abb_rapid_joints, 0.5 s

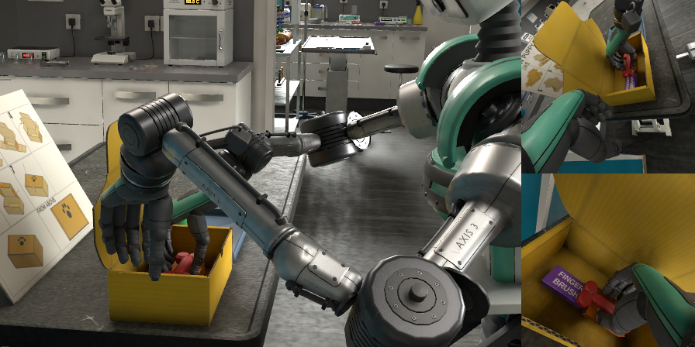R joints 69 28 -74 108 32 -88 72, 503 -8 36, 0 1 -100, 100 1 0, 29, tips 15 24 125, 21 69 126, 4 69 126, -12 69 121, -27 73 109. L joints 46 52 -21 106 84 -88 -27, 487 226 134, 0 1 -100, -48 88 1, 41, tips 15 -19 125, 21 -75 125, 4 -75 126, -12 -76 121, -28 -78 109. Torso joints 260. Base. Camera 238 1121 484, 12 -96 -25, -99 -13 2
T_ROB_R: MoveAbsJ [68.7,27.8,-73.6,107.9,32.3,-87.9,71.8], vmax, fine, tool0;
T_ROB_R: g_MoveTo 29.5;
T_ROB_R: Set_thumb [15.0,24.3,124.7];
T_ROB_R: Set_index [21.0,69.2,125.7];
T_ROB_R: Set_middle [3.6,68.5,125.5];
T_ROB_R: Set_ring [-12.0,69.1,121.3];
T_ROB_R: Set_little [-27.1,73.2,108.7];
T_ROB_L: MoveAbsJ [46.3,51.5,-21.2,105.7,84.0,-87.8,-27.3], vmax, fine, tool0;
T_ROB_L: g_MoveTo 41.3;
T_ROB_L: Set_thumb [14.7,-18.9,124.8];
T_ROB_L: Set_index [20.7,-74.9,125.0];
T_ROB_L: Set_middle [3.9,-75.4,125.7];
T_ROB_L: Set_ring [-12.4,-76.0,121.4];
T_ROB_L: Set_little [-27.6,-77.7,109.3];
Set_torso [260.4];
Set_base [0.0,0.0,0.0];

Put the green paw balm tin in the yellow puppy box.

T_ROB_R: MoveAbsJ [72.9,27.5,-71.1,109.5,36.9,-92.0,71.0], vmax, fine, tool0;
T_ROB_R: g_MoveTo 29.4;
T_ROB_R: Set_thumb [15.0,24.6,124.7];
T_ROB_R: Set_index [20.9,69.7,125.7];
T_ROB_R: Set_middle [3.6,68.6,125.5];
T_ROB_R: Set_ring [-12.0,69.3,121.3];
T_ROB_R: Set_little [-27.2,71.5,109.8];
T_ROB_L: g_MoveTo 41.6;
T_ROB_L: Set_thumb [14.8,-18.6,124.8];
T_ROB_L: Set_index [20.6,-75.0,125.0];
T_ROB_L: Set_middle [3.9,-75.5,125.7];
T_ROB_L: Set_ring [-12.4,-76.1,121.4];
T_ROB_L: Set_little [-27.5,-77.9,109.3];
